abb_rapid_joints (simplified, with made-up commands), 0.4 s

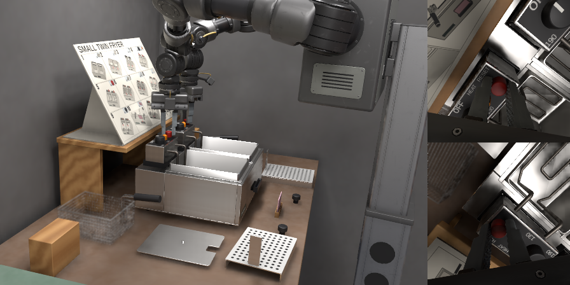R joints 93 11 -111 77 -70 7 93, 580 -126 1001, 0 0 -100, -89 45 0, 20. L joints 101 -2 -128 80 -54 17 -65, 555 46 1000, 0 0 -100, -86 -52 0, 20. Torso joints 869. Base. Camera -103 1235 1378, 37 -88 -29, -91 -41 6
T_ROB_R: MoveAbsJ [92.7,11.4,-111.3,77.2,-70.4,6.8,93.1], v10, fine, tool0;
T_ROB_R: g_MoveTo 20.2;
T_ROB_L: MoveAbsJ [100.6,-1.9,-127.6,80.0,-54.0,16.7,-65.0], v10, fine, tool0;
T_ROB_L: g_MoveTo 20.0;
Set_torso [868.5];
Set_base [0.0,0.0,0.0];

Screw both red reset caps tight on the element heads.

T_ROB_R: MoveAbsJ [92.1,11.5,-110.2,76.7,-71.2,6.5,146.8], v20, fine, tool0;
T_ROB_R: g_MoveTo 14.5;
T_ROB_L: MoveAbsJ [101.0,-2.3,-128.5,80.2,-53.1,17.0,-119.1], v10, fine, tool0;
T_ROB_L: g_MoveTo 15.3;
Set_base [-0.1,0.0,0.0];
